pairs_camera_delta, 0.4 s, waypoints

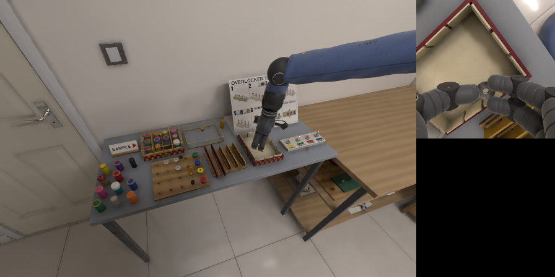R 244 31 817, -1 73 69, -46 61 -65, 9, tips 0 -19 159, 15 11 161, -15 13 161. Base. Head 4 43. Camera 660, 0 -73 -69

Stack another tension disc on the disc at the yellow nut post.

position x=+138 y=-36 z=+37 rotation rx=+0.2 ry=+0.3 rz=-0.2 grip=-9 thumb thumb_x=+0 thumb_y=+4 thumb_z=-2 index index_x=+0 index_y=-5 index_z=-3 middle middle_x=+0 middle_y=-5 middle_z=-3 | base forward=+0 left=+0 turn_left=+0.0 | head pan=-0.1 tilt=+0.0
